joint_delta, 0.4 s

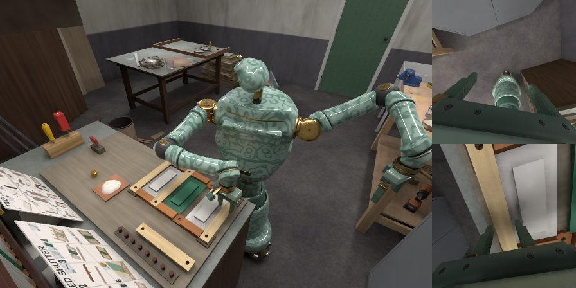R joints 92 18 -87 105 120 -113 141, 429 -21 64, 1 0 -100, -28 -96 -1, 46. L joints 41 131 -39 113 149 -92 67, 283 538 217, 0 0 -100, 70 -71 0, 110. Torso joints 283. Base. Camera 978 119 827, -75 -26 -61, -34 94 1

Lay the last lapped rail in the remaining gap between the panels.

R541545516381572510570503 B500500500
